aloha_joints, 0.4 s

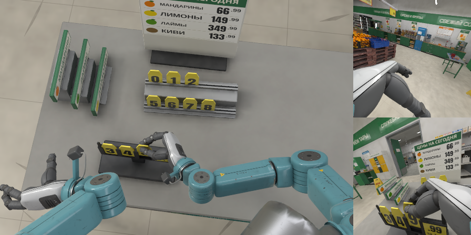R joints 43 13 -79 100 -21 -68 140, 489 81 176, 45 70 -55, 86 -51 6, 0, tips 16 37 125, 21 51 125, 4 51 125. L joints -24 141 37 136 -105 99 20, 434 348 457, 77 21 -61, 27 -96 0, 96, tips 15 12 123, 21 -106 124, 4 -106 125. Torso joints 392. Base. Camera 92 145 1440, 33 -13 -94, -37 -93 0
[-0.421, 2.465, 0.640, 2.373, -1.839, 1.737, 0.351, 1.00, 0.015, 0.012, 0.123, 0.021, -0.106, 0.124, 0.004, -0.106, 0.125, 0.758, 0.227, -1.380, 1.746, -0.361, -1.195, 2.442, 0.00, 0.016, 0.037, 0.125, 0.021, 0.051, 0.125, 0.004, 0.051, 0.125, 0.392, 0.000, 0.000, 0.000]

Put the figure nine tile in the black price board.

[-0.421, 2.465, 0.640, 2.373, -1.839, 1.737, 0.351, 1.00, 0.015, 0.012, 0.123, 0.021, -0.106, 0.124, 0.004, -0.106, 0.125, 0.757, 0.226, -1.403, 1.716, -0.378, -1.175, 2.476, 0.00, 0.016, 0.047, 0.121, 0.020, 0.045, 0.122, 0.004, 0.047, 0.124, 0.392, 0.000, 0.000, 0.000]
